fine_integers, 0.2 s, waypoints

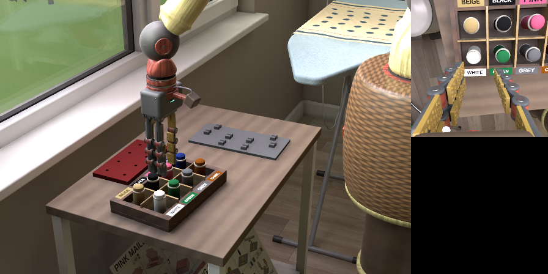R 516 422 892, 0 0 -100, -10 -100 0, 44. Camera -85 1468 1541, 39 -81 -44, -90 -43 -1
51581,42246,89164,31365,-1567,36,4352

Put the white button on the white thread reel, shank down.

49182,40050,92503,31356,-1568,25,8346
